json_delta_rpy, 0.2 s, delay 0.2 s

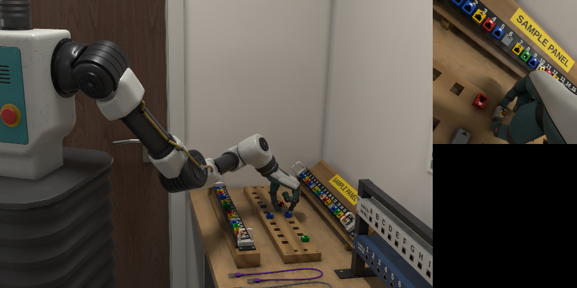R 511 -518 41, 0 0 -100, 42 -91 0, 16, tips 15 25 124, 15 68 126, 6 43 74, -10 40 66, -22 39 60. Base. Camera -981 -706 677, 93 25 -28, 26 -96 1

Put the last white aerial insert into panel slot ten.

{"arm": {"grip": 0.07, "thumb": {"thumb_x": 0.3, "thumb_y": 3.2, "thumb_z": 0.0}, "index": {"index_x": -0.7, "index_y": 3.7, "index_z": -0.6}}}
